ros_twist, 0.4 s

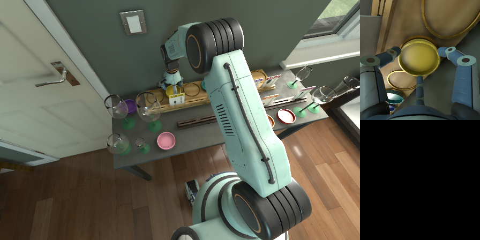R 581 102 46, -1 0 -100, 100 0 -1, 85, tips 0 -52 147, 42 24 146, -44 24 146. Base. Head -14 62. Camera 34 195 717, 45 -11 -88, -24 -97 0

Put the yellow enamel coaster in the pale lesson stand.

twist: {linear: {x: 0.000, y: -0.001, z: -0.015}, angular: {x: 0.00, y: 0.00, z: 0.00}}
gripper: {position: 0.070}
thumb: {thumb_x: 0.000, thumb_y: 0.000, thumb_z: 0.000}
index: {index_x: 0.000, index_y: 0.000, index_z: 0.000}
middle: {middle_x: 0.000, middle_y: 0.000, middle_z: 0.000}
cmd_vel: {linear: {x: 0.000, y: 0.000}, angular: {z: 0.000}}
head: {pan: 0.00, tilt: 0.00}
